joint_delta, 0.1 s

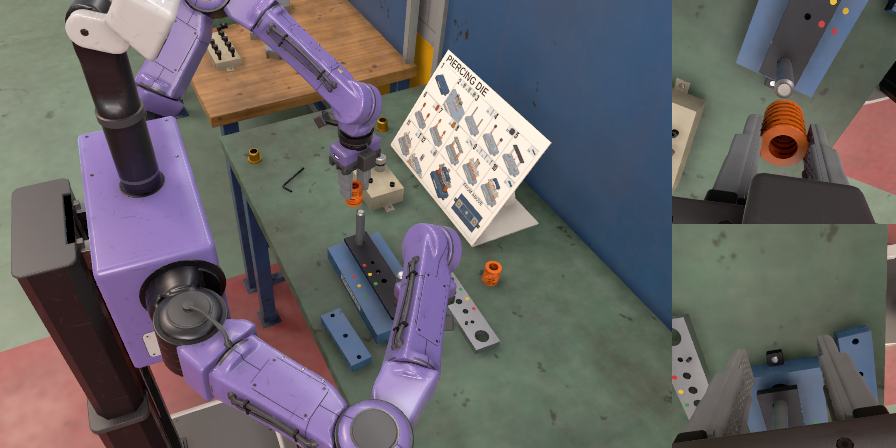R joints 87 60 92 117 -56 -110 -1, 450 -220 153, 0 0 -100, -100 -6 0, 52. L joints 144 20 39 110 -24 -69 -1, 450 108 215, 0 0 -100, -95 -31 0, 35. Torso joints 811. Base. Camera 91 -775 1077, 24 66 -71, 94 -34 -1

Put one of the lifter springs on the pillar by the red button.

R499501500500500501498500 L480469515465513497503465 B500500500
